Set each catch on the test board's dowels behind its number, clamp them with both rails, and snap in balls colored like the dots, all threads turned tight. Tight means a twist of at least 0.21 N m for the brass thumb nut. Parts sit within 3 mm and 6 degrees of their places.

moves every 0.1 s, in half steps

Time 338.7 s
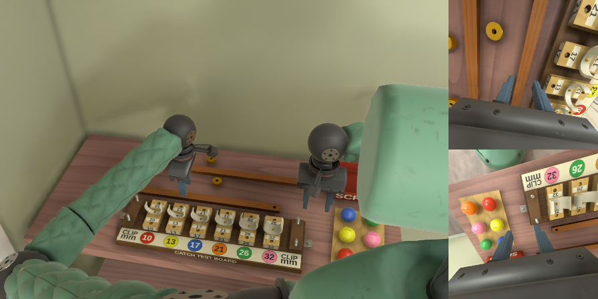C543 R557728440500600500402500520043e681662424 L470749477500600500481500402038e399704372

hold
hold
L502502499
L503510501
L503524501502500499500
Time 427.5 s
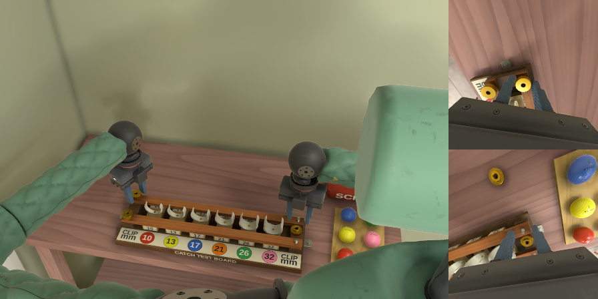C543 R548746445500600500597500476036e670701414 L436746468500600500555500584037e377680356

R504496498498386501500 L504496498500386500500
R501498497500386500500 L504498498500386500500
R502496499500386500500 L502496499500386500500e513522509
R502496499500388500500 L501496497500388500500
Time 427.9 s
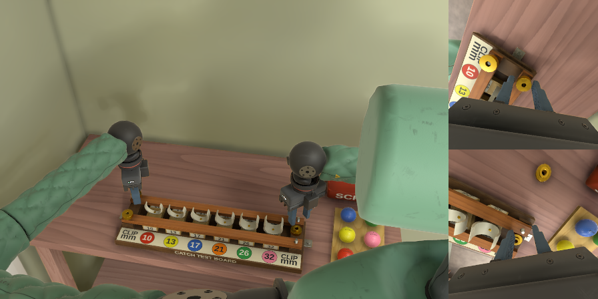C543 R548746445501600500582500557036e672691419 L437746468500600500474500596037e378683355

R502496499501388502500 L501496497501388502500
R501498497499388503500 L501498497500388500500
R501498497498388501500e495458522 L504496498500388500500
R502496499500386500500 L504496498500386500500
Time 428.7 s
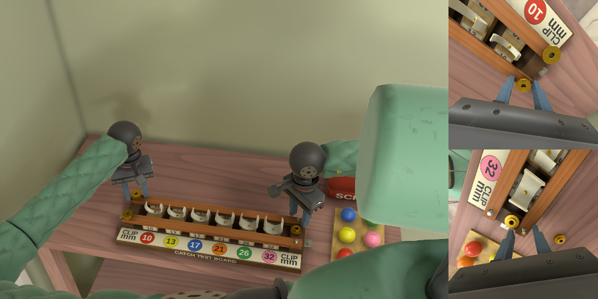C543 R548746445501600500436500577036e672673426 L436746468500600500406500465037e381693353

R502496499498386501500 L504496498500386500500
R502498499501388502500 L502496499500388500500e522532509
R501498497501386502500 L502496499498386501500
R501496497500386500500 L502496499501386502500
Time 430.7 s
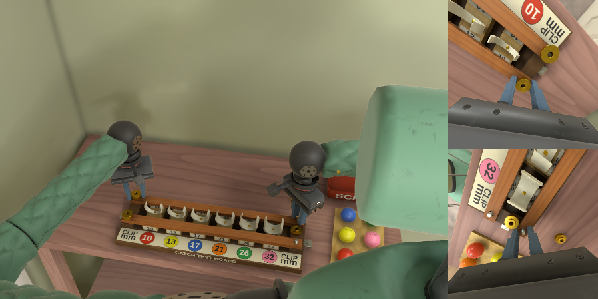C543 R548746445500600499456501590018e672676425 L436746467500600500401500488029e381691354

R502498499502612499500 L504498498500612500500e497478517
R501498497500612500500 L504498498500612500500
R502498499500612500500 L504498498500612500500
R504498498500612500500 L504498498500614500500
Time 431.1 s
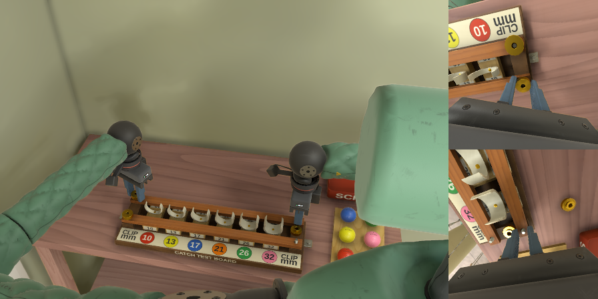C543 R548746445500600499537501593018e672685421 L436746467500600500425500566029e379686355

R503498496502612499500e489536487 L506498499500612500500
R501498497502612499500 L505498497500614500500
R502498499500612500500 L505498497499614498500
R504498498500614500500 L505498497499614498500
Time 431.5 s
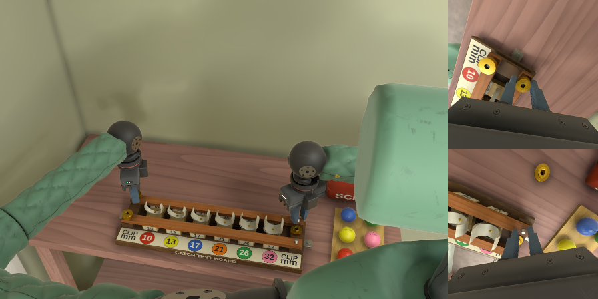C543 R548746445500600500589500545018e672693417 L436746468500600500488500599029e377682355

R503498496500614500500 L505498497500612500500
R501498497500612500500 L505498497500612500500
R501498497500614500500 L505498497500616500500
R501498497502612499500 L504498496500614500500e502486517
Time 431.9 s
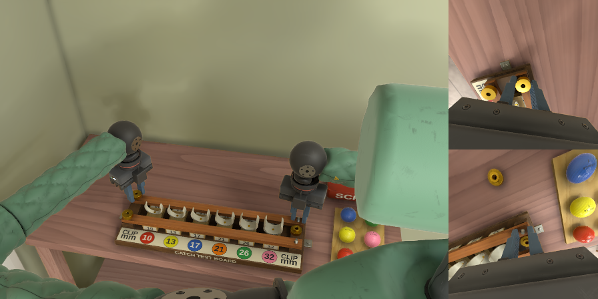C543 R548746445500600499589500455018e670703412 L436746468500600500572500569029e376679356

R501498497501614497500 L504498496500614500500
R502498499499610498500e476546478 L504498496498612501500
R502498499500604500500 L504498496498606501500
R504498498500566500500 L504498496498566501500
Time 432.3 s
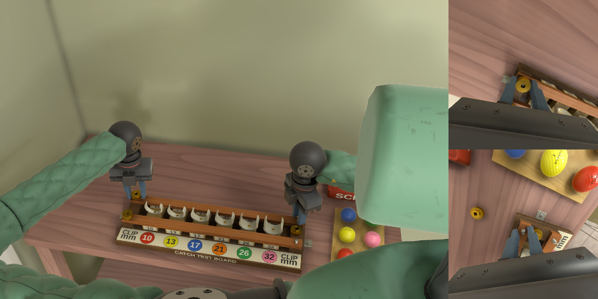C543 R548746445500600499537499407018e666713406 L436746468500600500600500503029e375675357

R503498496500526500500 L504498494500526500500
hold
hold
R501498497502496499518 L504498494498496501510
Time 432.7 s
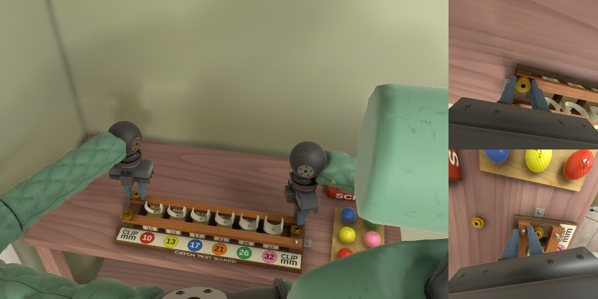C543 R549746445500600499517499401018e666715405 L436746468500600501598500482029e375674357

R501498497500486500500 L504498494498486501508
R501496497500452500500 L504498496498450501500
R502496499501416502500 L502494499500414500500
R503498501501396502500 L502496499500396500500
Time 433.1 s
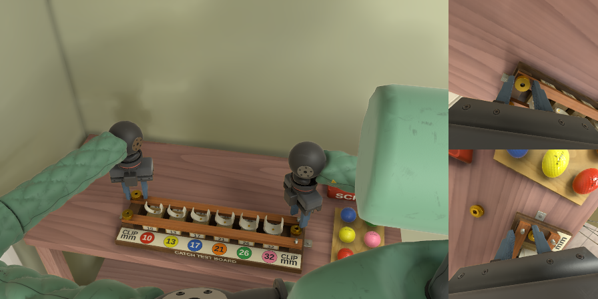C543 R548746445500600500548500412036e667711408 L437746468500600500599500516037e376676357

R504498500500388500500 L501498497500388500500
R501496497500390500500 L502496499500390500500e511518508
R501496497498390501500 L501496497500388500500
R502496499498386501500 L502496499501386502500
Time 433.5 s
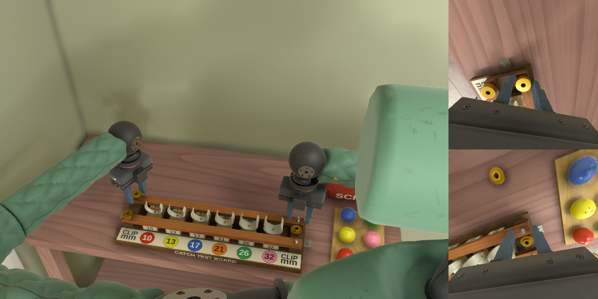C543 R548746445500600500597499477036e670700414 L436746468500600500554500584037e376679356

R504496498501388502500 L504498498501388502500
R504496498501388502500 L504496498500388500500
R501498497500386500500 L503496496500386500500
R501498497500386500500 L501496497500386500500e512522507
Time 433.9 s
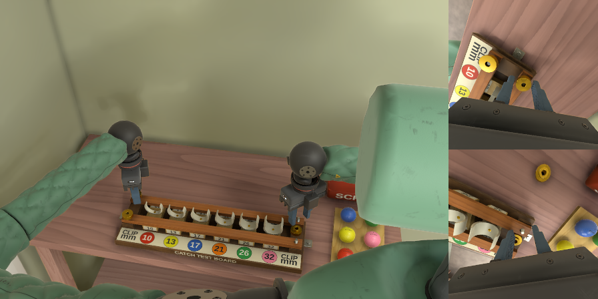C543 R548746445501600500582500557036e672690419 L437746468500600500474500597037e378683355

R501498497498388501500 L501496497500386500500
R502496499498388501500 L501496497500388500500
R502496499501388502500 L502498499500388500500
R504496498501386502500e495456521 L502496499500386500500
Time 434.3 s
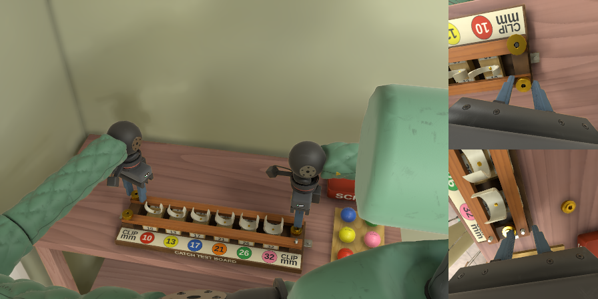C543 R548746445500600500523500597036e672682423 L436746468500600500416500554037e379687354

R503498496500388500500 L504496498500388500500
R502496499500388500500 L501496497501388502500
R501498497498388501500 L501498497500388500500e518526509
R502496499498386501500 L504496498500386500500
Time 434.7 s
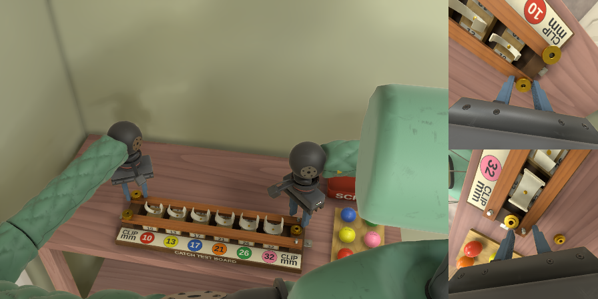C543 R548746445500600500435500576036e672673426 L436746468500600500407500464037e381692353

R502498499500386500500 L504496498500386500500
R501496497500388500500 L504496498500388500500
R503496496500388500500 L501496497500388500500
R501498497501388502500 L502496499501390502500
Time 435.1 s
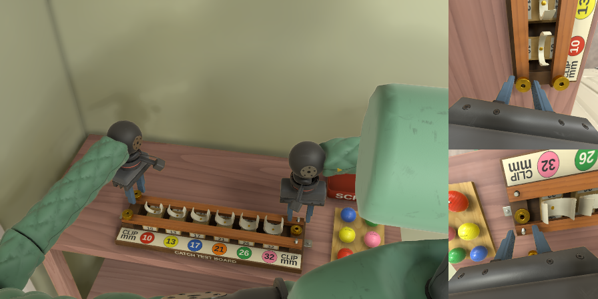C543 R548746445500600500400500502036e671665429 L437746468501600500465500406037e384699352

R502498499500388500500 L501498497501388502500e526536507
R502498499500388500500 L501496497500388500500
R502496499498396501482 L504496498500396500482
R503498496498438501500 L504498498500438500500
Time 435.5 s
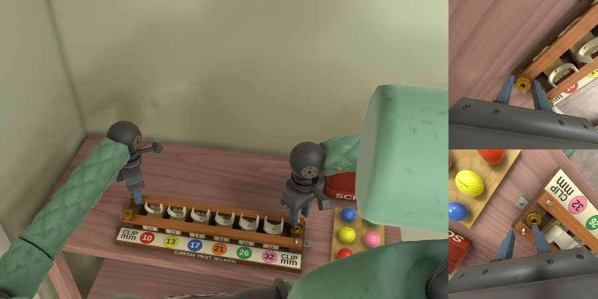C543 R548746445500600500424500436036e670659431 L436746468500600500535500406037e389706351

R504496498500488500500 L504498498500488500500
R503498496500544500500 L503496496500544500500
R501498497500584500500e496522497 L503496496500584500500e486470516
R502498499502606499500 L503496496500608500500
